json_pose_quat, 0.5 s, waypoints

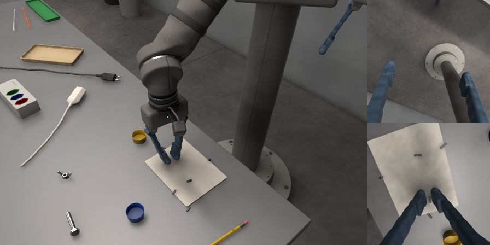R 585 -272 26, 7 7 -99, 65 -76 0, 10. L 416 130 248, 0 0 -100, -39 -92 0, 124. Camera 1062 -161 596, -72 -11 -68, -16 99 0
{"right": {"position": [0.585, -0.272, 0.026], "rotation": [0.019, -0.936, -0.348, -0.047], "gripper": 0.010}, "left": {"position": [0.416, 0.130, 0.248], "rotation": [0.001, 0.980, -0.198, 0.000], "gripper": 0.124}}

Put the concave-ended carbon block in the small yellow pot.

{"right": {"position": [0.585, -0.272, 0.013], "rotation": [0.018, -0.936, -0.348, -0.048], "gripper": 0.005}}
